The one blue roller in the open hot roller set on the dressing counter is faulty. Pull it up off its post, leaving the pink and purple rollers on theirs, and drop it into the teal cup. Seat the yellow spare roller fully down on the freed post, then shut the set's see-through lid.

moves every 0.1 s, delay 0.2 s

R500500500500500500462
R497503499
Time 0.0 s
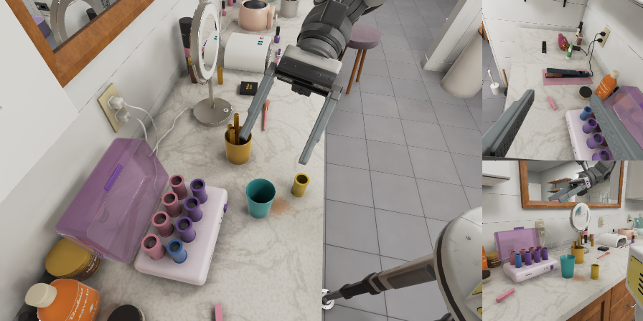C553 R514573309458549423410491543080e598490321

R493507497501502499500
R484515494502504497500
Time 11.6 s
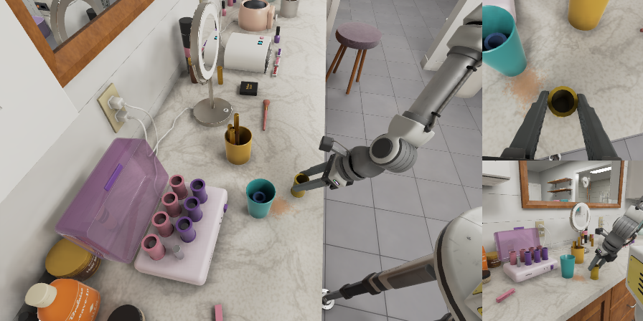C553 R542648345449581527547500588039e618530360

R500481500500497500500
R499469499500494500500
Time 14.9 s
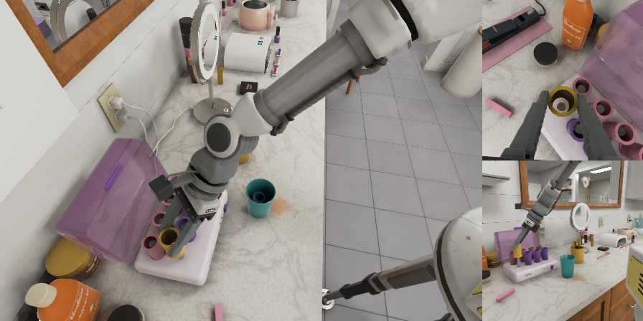C553 R469625294452581468445500584039e565518315

R500520501
R500514501
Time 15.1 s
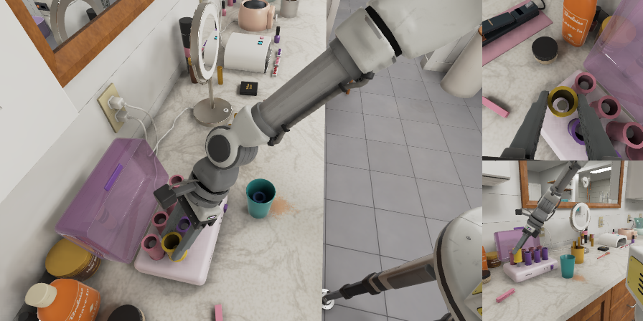C553 R469631294452581468445500584039e563522316

R500510500
R500508500
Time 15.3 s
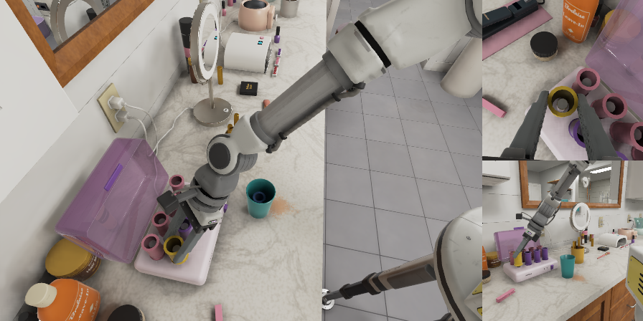C553 R469634294451581468445500584039e562524317

R501505500
hold
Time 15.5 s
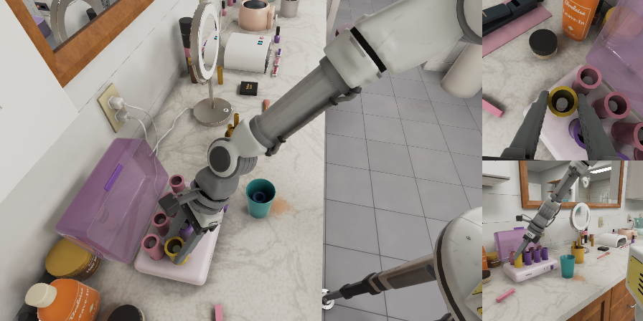C553 R469636294451581468445500584039e562525317

hold
R500502500500500500510
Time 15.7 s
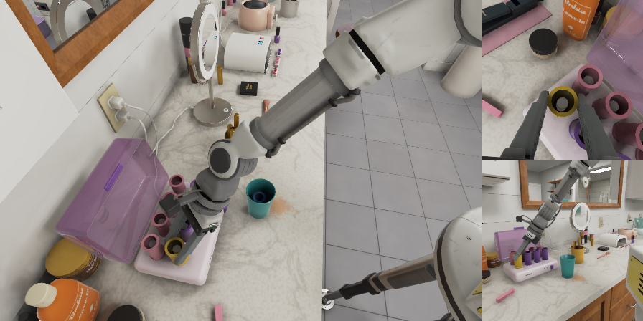C553 R469636294451581468445500584039e562526317

R500502500500500500508
R500502500
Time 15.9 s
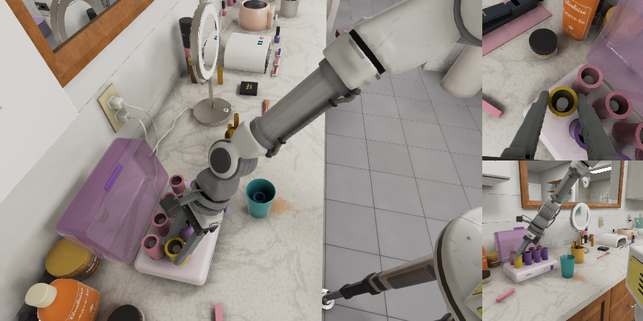C553 R469636294451581468445500584043e562526317

hold
R500497500
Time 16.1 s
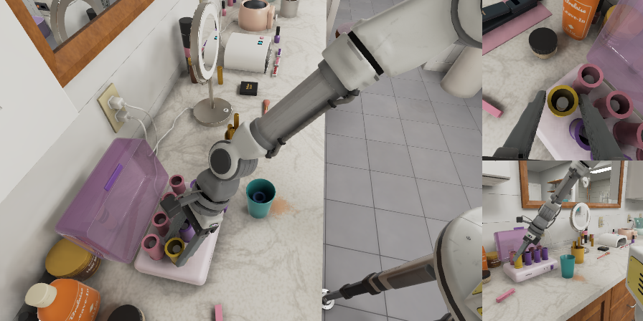C553 R469636294451581468445500584047e562526318

R500491500
R501484501500501500500
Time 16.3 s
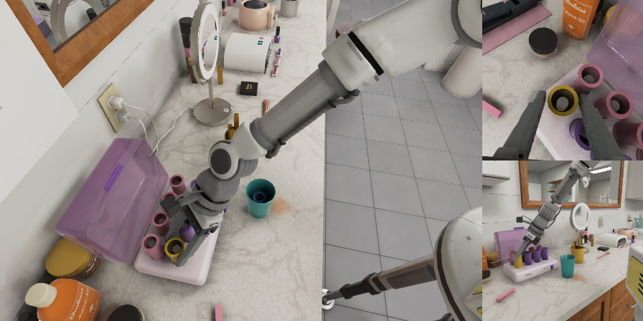C553 R469636294451581468445500584047e562526318

R501479503500502500500
R500474507500505500500
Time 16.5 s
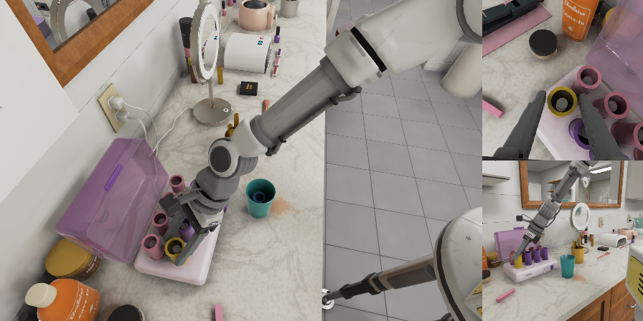C553 R469633294451581468446500584047e563523317

R499469513500510500500
R497467517500515501500
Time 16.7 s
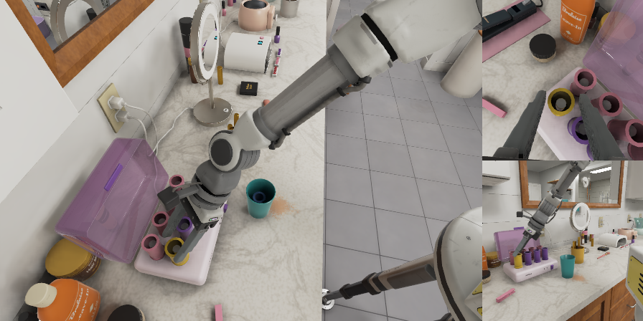C553 R469628295450581469448500585047e565519316

R495468519500517501500
R491470518500518501500
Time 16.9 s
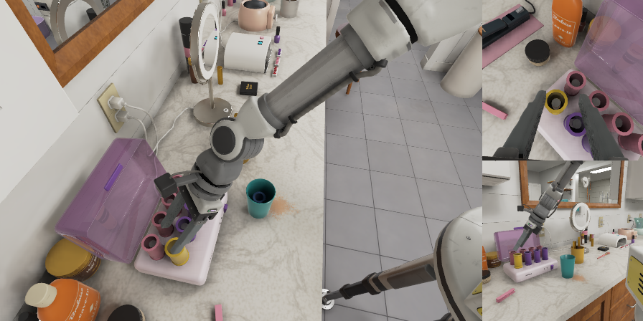C553 R468621299447581475457500590047e567513313

R488471518500519501500
R486475518500519502500
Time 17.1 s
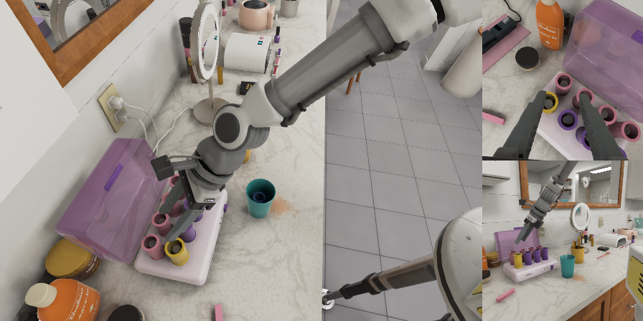C553 R467615302443580481469500595047e568509309

R484477520500519502500
R481479520500518501500
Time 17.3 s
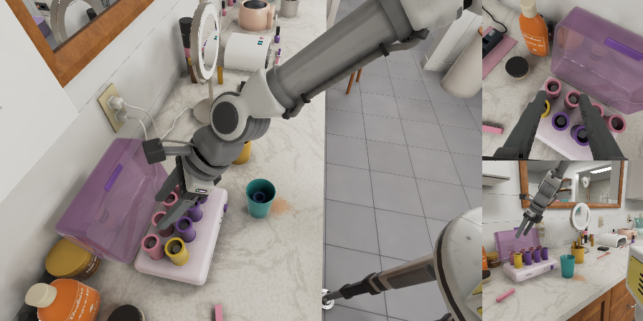C553 R464609306440579489482500598047e568506304

R477479519500518501500
R474481518500518501500
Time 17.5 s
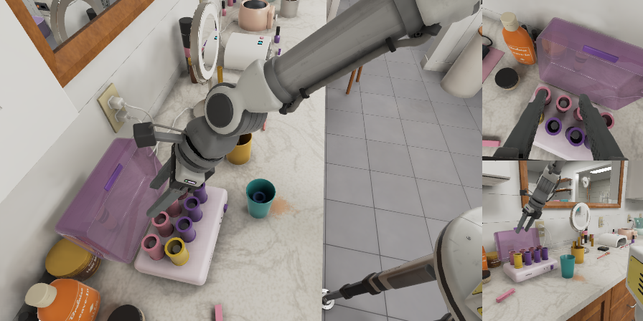C553 R461605310439579497494500600047e567504297

R473484518500516501500
R476487515501513501500
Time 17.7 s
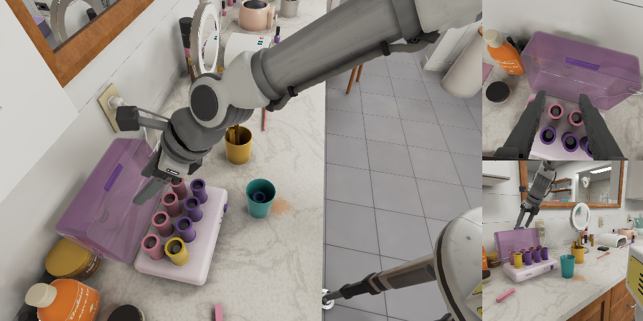C553 R455601314438579504507500600047e564506290

R482491511501509501500
R489495506501505501500
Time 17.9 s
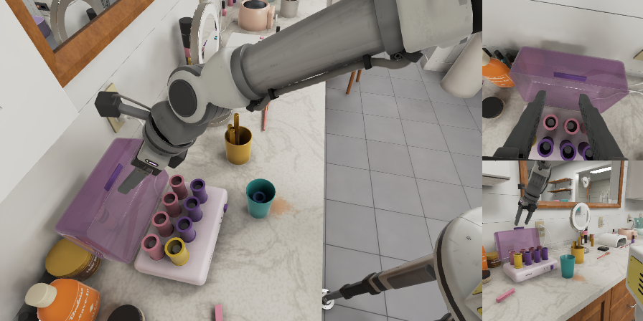C553 R450598317439578510516500599047e561509285

R495499503
hold
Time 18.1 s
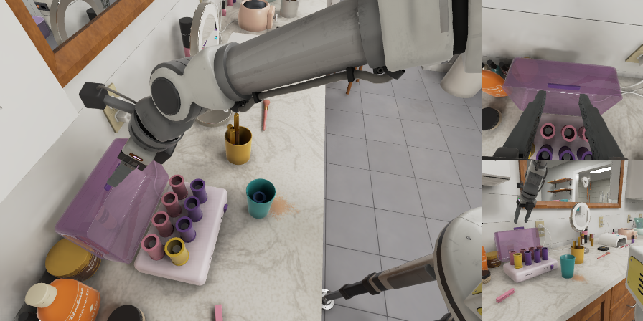C553 R448597318439578513520500598047e559512282

hold
R497504500500500500524
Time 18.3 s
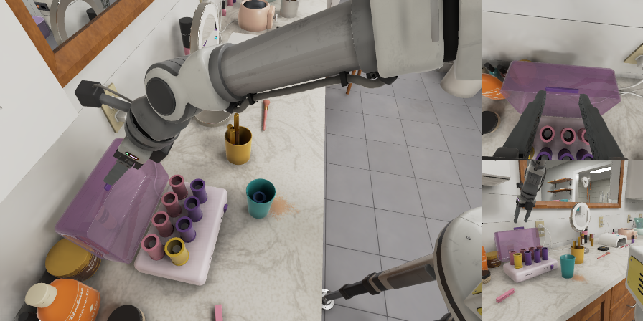C553 R447597319439578513521500598047e559512282

R494507501
R492511501
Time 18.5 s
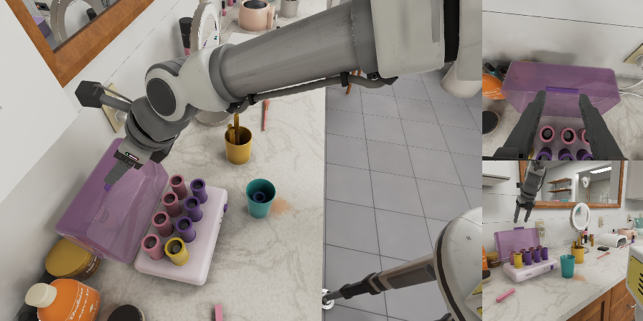C553 R447597319438578513521500598054e559512282

R492511502
R492512502
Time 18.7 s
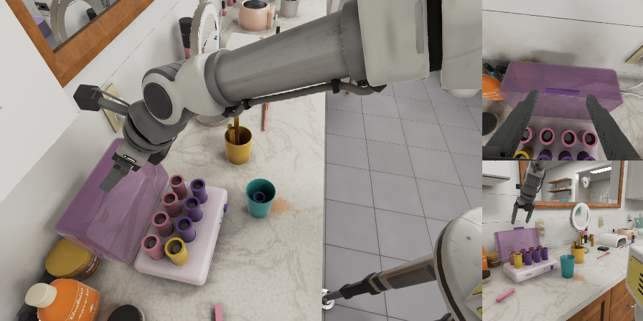C553 R445599319439578513521500598071e557515282

R492512502
R493511501
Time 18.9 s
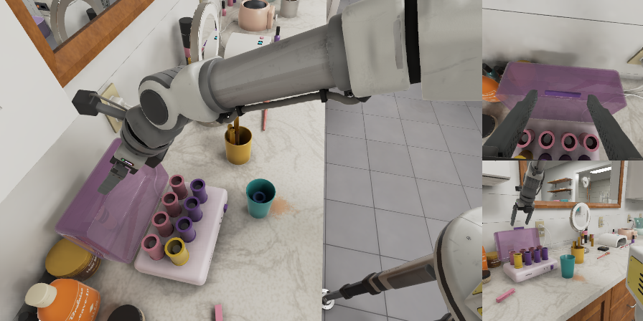C553 R444602319439578513521500598071e556518283

R494509501
R496505501
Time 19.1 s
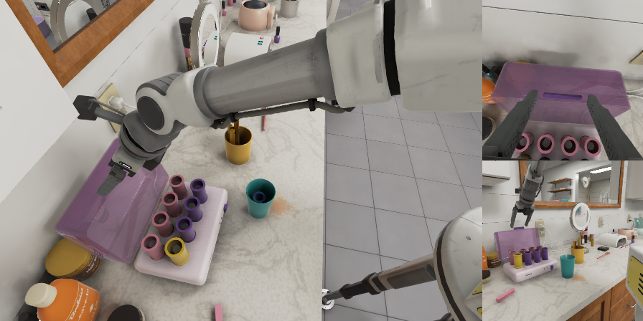C553 R442604320439578513521500598071e554520283

hold
R500500500
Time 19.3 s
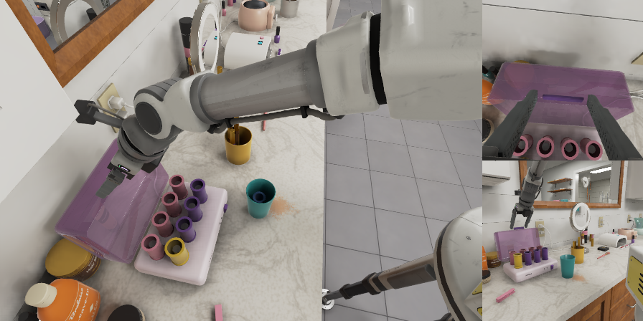C553 R441606320439578513521500598071e554522284

hold
hold
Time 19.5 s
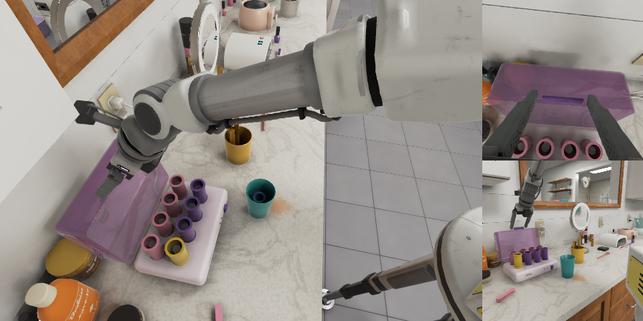C553 R441606320439578513521500598071e554522284

R500500500500500500497
hold
